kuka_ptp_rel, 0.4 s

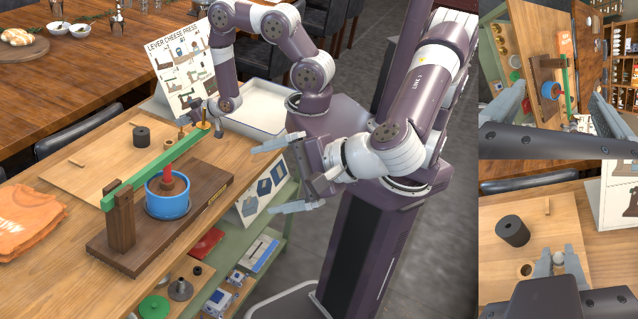R joints 57 46 35 113 1 -68 0, 285 -547 87, 41 -69 -60, -85 -52 0, 21. L joints 28 7 21 87 -122 -72 -40, 500 221 454, 44 -68 -59, 1 -65 76, 94. Torso joints 809. Base. Camera 914 716 947, -47 -67 -58, -85 52 9

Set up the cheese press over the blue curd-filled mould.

R: PTP_REL {A1 -4.38, A2 -12.32, A3 -3.46, A4 8.62, A5 2.45, A6 7.15, A7 -4.67}
R: GRIP(10.5)
L: PTP_REL {A1 -0.06, A2 0.04, A3 -0.01, A4 -0.04, A5 -0.01, A6 0.05, A7 0.06}
